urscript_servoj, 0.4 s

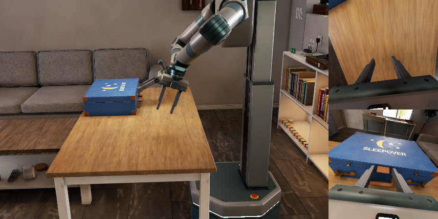R joints 43 38 -96 116 -24 -81 99, 584 -155 108, 89 0 -47, 0 -100 0, 64. L joints 80 71 -123 135 33 -60 -6, 433 365 136, 34 0 -94, -94 0 -34, 60. Torso joints 816. Base. Camera 441 2065 701, 0 -95 -32, -100 1 -2
servoj([0.7443, 0.6640, -1.6761, 2.0294, -0.4147, -1.4102, 1.7280]) # right
rq_move(128) # right
servoj([1.3972, 1.2414, -2.1462, 2.3498, 0.5700, -1.0452, -0.1091]) # left
rq_move(135) # left
set_torso([0.816])
set_base([0.000, 0.000, 0.0000])

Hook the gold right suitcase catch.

servoj([0.7260, 0.6876, -1.6769, 2.1116, -0.4322, -1.4663, 1.7057]) # right
set_base([0.000, 0.000, 0.0004])
